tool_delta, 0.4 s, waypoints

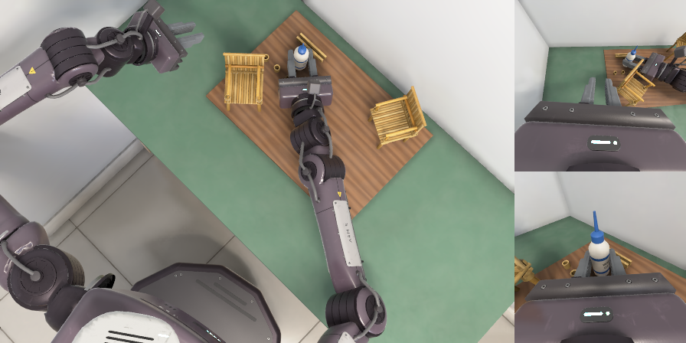R 100 1287 515, -7 28 96, 100 0 7, 31. L -120 1132 500, 62 64 45, 60 -1 -80, 18. Base. Camera 1330, 0 98 20, 100 0 0

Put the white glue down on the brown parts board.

R500500500500500500515 L500500500500500500500
